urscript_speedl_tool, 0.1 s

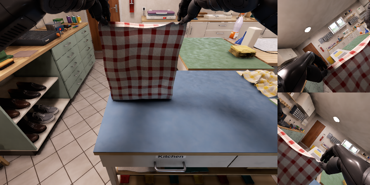R 148 79 504, -13 79 60, -16 -61 77, 0, tips 16 43 122, 21 57 125, 4 55 124, -13 52 122, -28 54 109. L -113 80 505, 13 79 60, -16 62 -77, 0, tips 16 -43 122, 21 -56 125, 4 -56 124, -12 -52 122, -27 -54 109. Base. Head 0 32. Camera 1329, 0 61 79, 100 0 0

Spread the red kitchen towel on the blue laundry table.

speedl(in_tool([0.017, -0.098, 0.016, 0.27, 0.00, 0.01]), a=5) # right
rq_move(255) # right
set_thumb([0.000, 0.000, 0.000]) # right
set_index([0.000, 0.000, 0.000]) # right
set_middle([0.000, 0.000, 0.000]) # right
set_ring([0.000, 0.000, 0.000]) # right
set_little([0.000, 0.000, 0.000]) # right
speedl(in_tool([0.015, 0.095, 0.016, -0.25, 0.01, -0.01]), a=5) # left
rq_move(255) # left
set_thumb([0.000, 0.000, 0.000]) # left
set_index([0.000, 0.000, 0.000]) # left
set_middle([0.000, 0.000, 0.000]) # left
set_ring([0.000, 0.000, 0.000]) # left
set_little([0.000, 0.000, 0.000]) # left
set_base([0.000, 0.000, 0.00])
set_head([0.00, 0.00])
